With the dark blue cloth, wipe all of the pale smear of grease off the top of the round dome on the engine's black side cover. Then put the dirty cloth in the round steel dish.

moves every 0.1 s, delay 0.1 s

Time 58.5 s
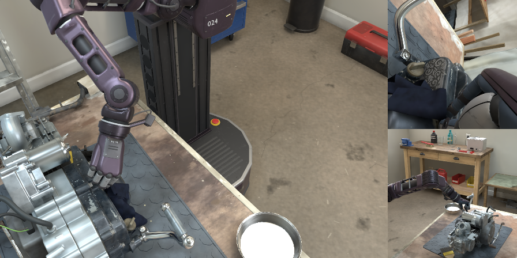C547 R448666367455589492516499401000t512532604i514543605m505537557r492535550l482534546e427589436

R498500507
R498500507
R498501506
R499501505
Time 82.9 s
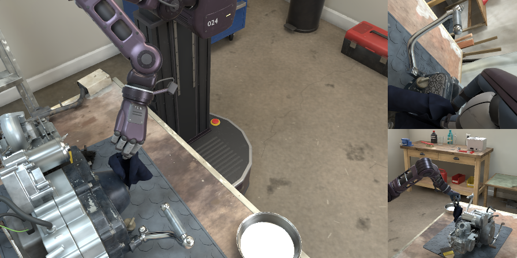C547 R466652378455589493515500401000t512536605i513549606m505537557r492535550l482534546e438573439

R525488498
R514493499
R506497500
hold
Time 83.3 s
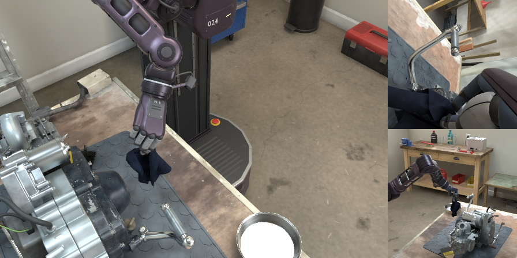C547 R471650378455589493515500401000t512536605i513549606m505537557r492535550l482534546e442571437

hold
hold
hold
hold
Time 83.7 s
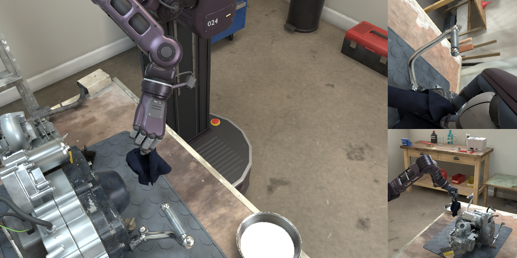C547 R471650378455589493515499401000t512536605i513549606m505537557r492535550l482534546e442571437

hold
hold
hold
hold
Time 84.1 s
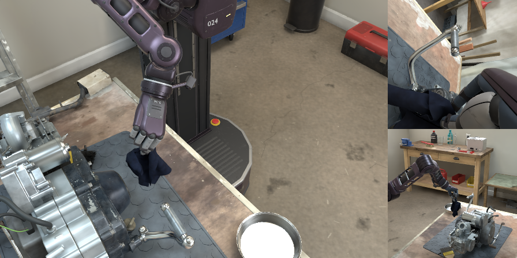C547 R471650378455589493515499401000t512536605i513549606m505537557r492535550l482534546e442571437

hold
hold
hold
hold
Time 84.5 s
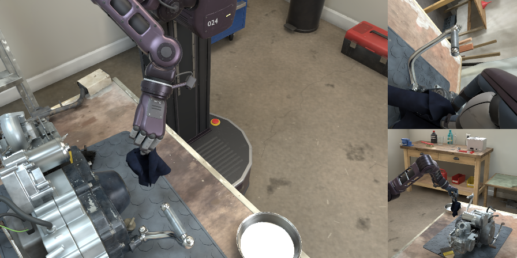C547 R471650378455589493515499401000t512536605i513549606m505537557r492535550l482534546e442571437

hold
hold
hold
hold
